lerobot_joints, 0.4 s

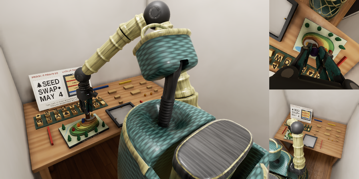R joints 154 -3 39 114 -20 -45 36, 563 103 151, -1 1 -100, -25 97 1, 24. Torso joints 516. Base. Camera -219 348 740, 69 -54 -49, -59 -80 5
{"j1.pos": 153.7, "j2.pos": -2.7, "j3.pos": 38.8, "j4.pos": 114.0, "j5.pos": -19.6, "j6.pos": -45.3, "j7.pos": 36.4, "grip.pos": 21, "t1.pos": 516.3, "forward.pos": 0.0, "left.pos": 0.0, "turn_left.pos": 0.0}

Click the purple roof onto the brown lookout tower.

{"j1.pos": 153.2, "j2.pos": -3.1, "j3.pos": 38.5, "j4.pos": 114.1, "j5.pos": -19.7, "j6.pos": -44.4, "j7.pos": 36.4, "grip.pos": 0, "t1.pos": 516.2, "forward.pos": -0.1, "left.pos": 0.1, "turn_left.pos": 0.0}
